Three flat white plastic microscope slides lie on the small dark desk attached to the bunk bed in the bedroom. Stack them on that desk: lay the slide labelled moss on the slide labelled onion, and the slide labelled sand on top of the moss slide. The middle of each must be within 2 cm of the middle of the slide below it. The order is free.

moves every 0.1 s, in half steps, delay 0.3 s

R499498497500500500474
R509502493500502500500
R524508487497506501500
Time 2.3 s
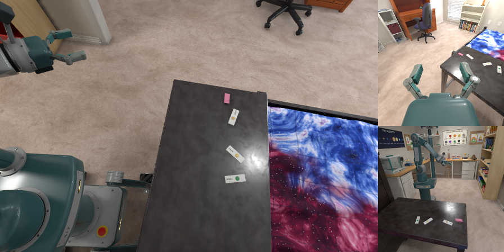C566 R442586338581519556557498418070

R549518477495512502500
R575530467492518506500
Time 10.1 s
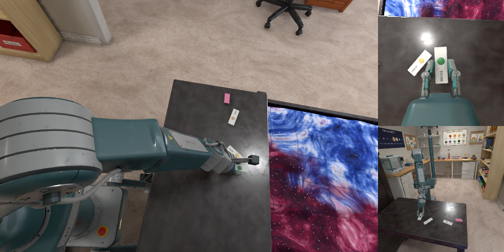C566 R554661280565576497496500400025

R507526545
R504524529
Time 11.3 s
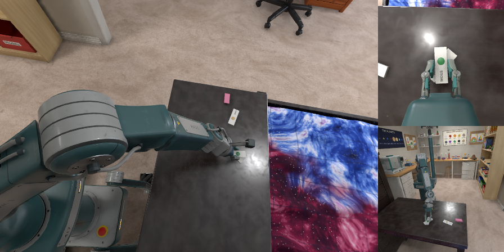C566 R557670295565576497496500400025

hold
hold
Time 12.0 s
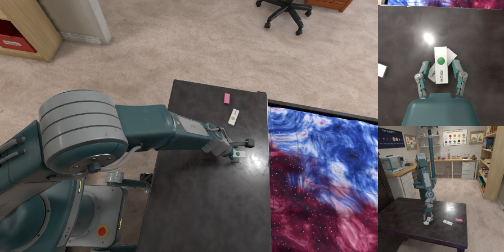C566 R556670295566575497496500400044

R501466528503466503500
R500470530503464503500
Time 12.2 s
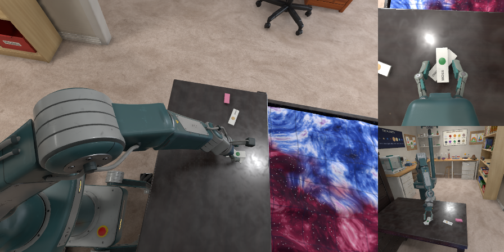C566 R557665296567575500498501400044

R499474532504462501500
R500478536504462501500
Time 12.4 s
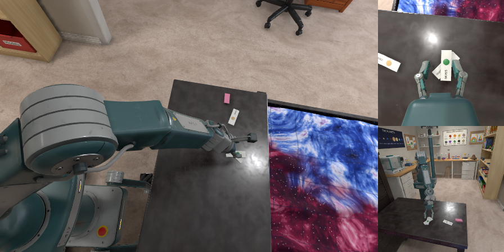C566 R557662299566575507510501400044

R500484536502462501500
R500486536502464501500
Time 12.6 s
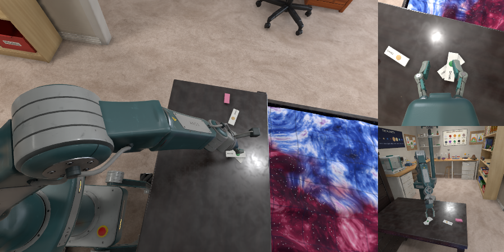C566 R557659303563576517523503403044

R500486536502464501500
R501488539500462500500
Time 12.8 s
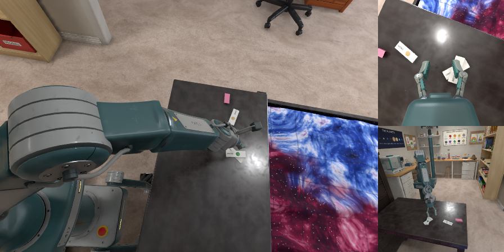C566 R557657307559576527537504407044

R500492536501462498500
R500494536501462498500
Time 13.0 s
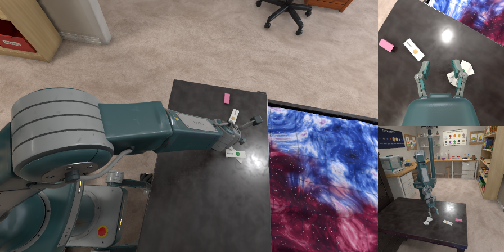C566 R557656311555576535549504413044

R502494537501464498500
R502498537499464497500
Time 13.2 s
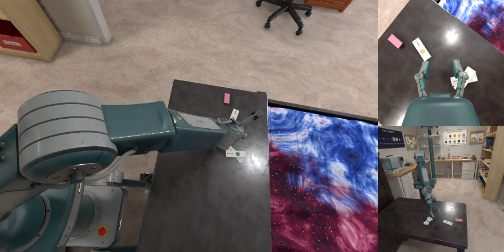C566 R558655315549576542562504421044

R500502536499464497500
R501506534499464497500
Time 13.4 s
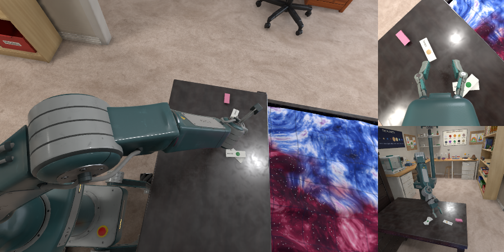C566 R558655319544576549572503431044

R501510528499470496500
R502512520501480498500
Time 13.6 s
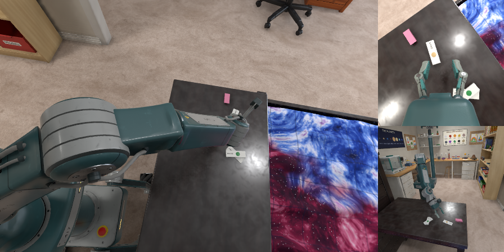C566 R558655324537576554581502441044

R500508511501490498500
R499502504
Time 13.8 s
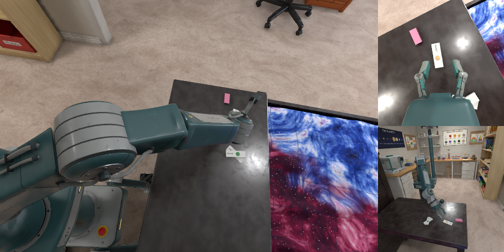C566 R559657327530576558588501453044

R498496499
hold
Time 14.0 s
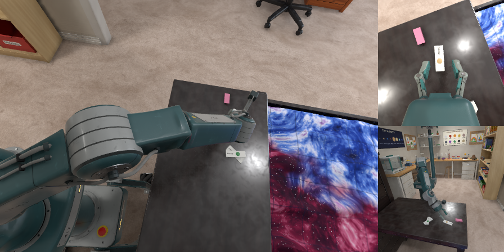C566 R559659329527576560591500458044

hold
hold
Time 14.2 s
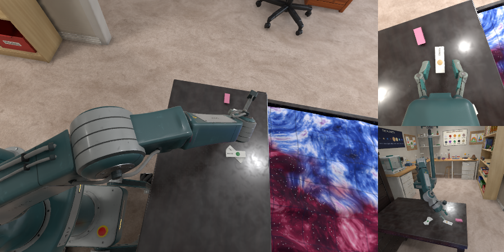C566 R559659330527575560591500459044

R500516506
R502538513
R500550517
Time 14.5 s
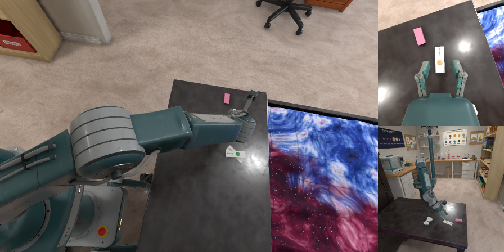C566 R559659330527575560591500459044

R502544513502502501500
R499532508
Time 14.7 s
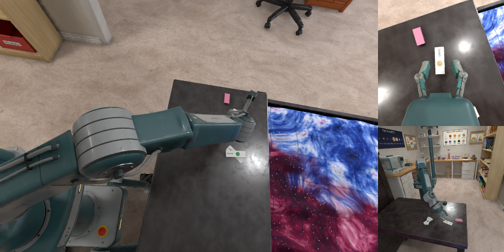C566 R559664331527576560591500459044

R499516504500500500500
R499504502
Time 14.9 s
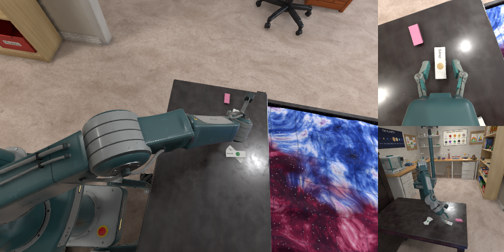C566 R560669333527575560591500458044

hold
hold
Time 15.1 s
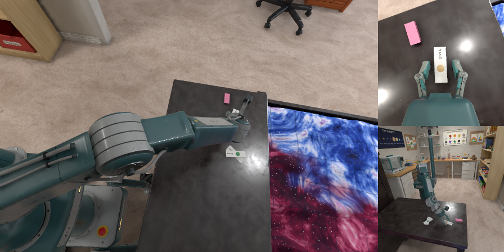C566 R560671334527575560591501458044

hold
hold
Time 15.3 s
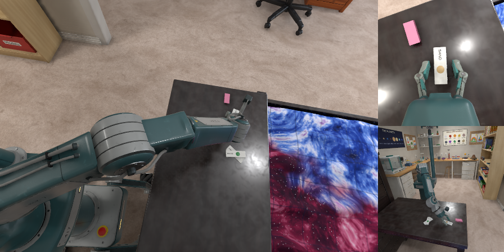C566 R560672334527575560591500458044

R499496497500500500460
R499496497500500500460
R496496499500500500460
R496496499500500500462
hold
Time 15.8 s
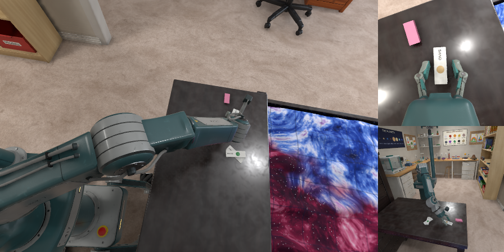C566 R560672334527576560591500458037

hold
R499486497
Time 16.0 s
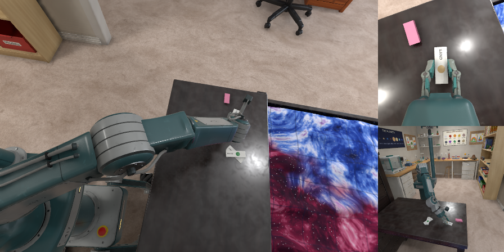C566 R560672334527576560591500458025

R498466493501502498500
R497456490503510497500
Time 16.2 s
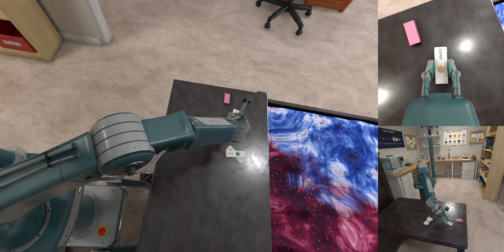C566 R560672334527576560591501458025

R498462487506524500500
R497472484506532500500
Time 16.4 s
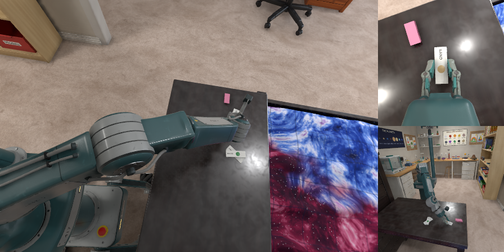C566 R560669333528575560591500458025

R497476484504534499500
R498478482504534499500
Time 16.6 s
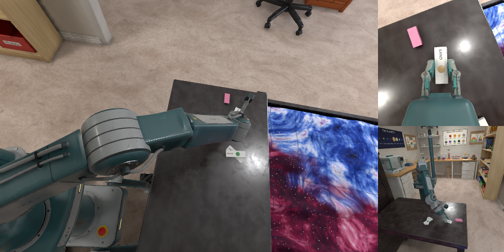C566 R560665332533574559587501450025

R497480480503534499500
R495484477502536501500
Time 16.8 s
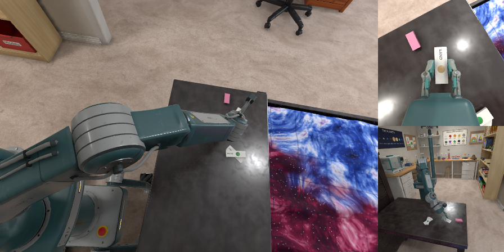C566 R560663331540573555579502439025

R496486475500536500500
R497488473500534500500
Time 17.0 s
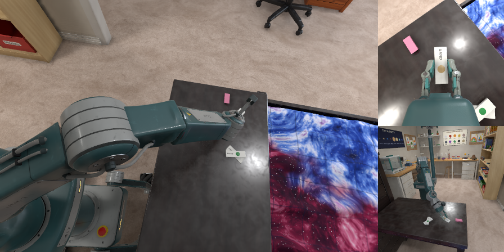C566 R560661329547572551571503430025

R494492475500534500500
R494492475497536501500
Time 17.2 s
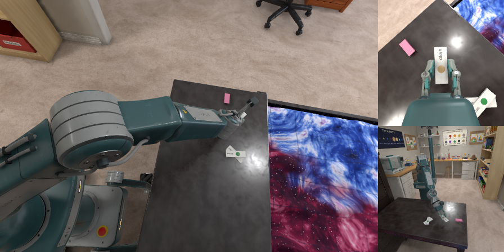C566 R560659326554572544560503420025

R495494473497536501500
R495494473497536501500
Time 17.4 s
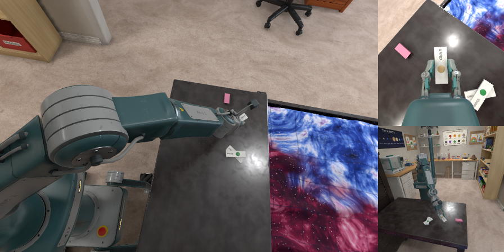C566 R559659323559572537550504413025

R494496475497534501500
R494498475497534503500
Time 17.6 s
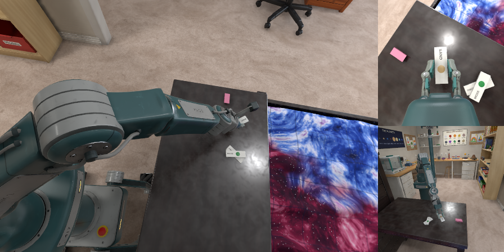C566 R559658321563572528537503407025

R495500473497536503500
R494500475497532503500
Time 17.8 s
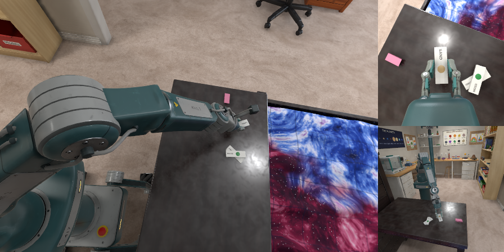C566 R559658318566573519525502403025

R495500479497526501500
R495500483499518502500
